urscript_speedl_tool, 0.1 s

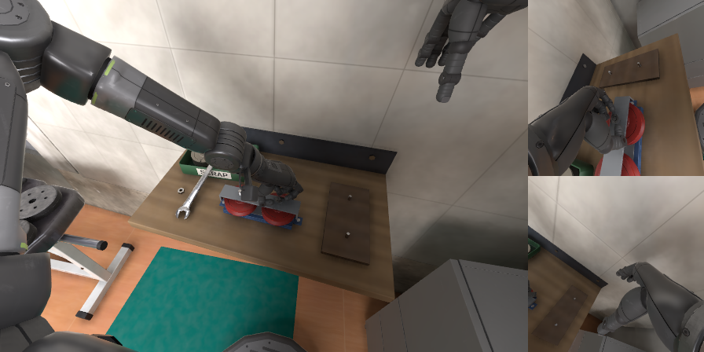R 248 151 342, 0 100 0, 24 0 97, 96, tips 15 -12 123, 21 106 124, 4 106 125, -13 107 122, -28 104 102. L 27 468 346, 0 100 0, -96 0 -28, 16, tips 18 -25 106, 17 -68 107, 6 -44 74, -10 -40 66, -21 -39 60. Base. Head 14 46. Camera 1415, -2 73 68, 100 2 0

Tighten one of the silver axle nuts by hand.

speedl(in_tool([0.004, 0.000, 0.000, 0.00, 0.00, 0.00]), a=5) # right
rq_move(0) # right
set_thumb([0.000, 0.000, 0.000]) # right
set_index([0.000, 0.000, 0.000]) # right
set_middle([0.000, 0.000, 0.000]) # right
set_ring([0.000, 0.000, 0.000]) # right
set_little([0.000, 0.000, 0.000]) # right
speedl(in_tool([-0.010, 0.004, 0.002, -0.01, -0.01, -1.31]), a=5) # left
rq_move(212) # left
set_thumb([0.000, 0.000, 0.000]) # left
set_index([0.000, 0.000, 0.000]) # left
set_middle([0.000, 0.000, 0.000]) # left
set_ring([0.000, 0.000, 0.000]) # left
set_little([0.000, 0.000, 0.000]) # left
set_base([0.000, 0.000, 0.00])
set_head([0.00, 0.00])
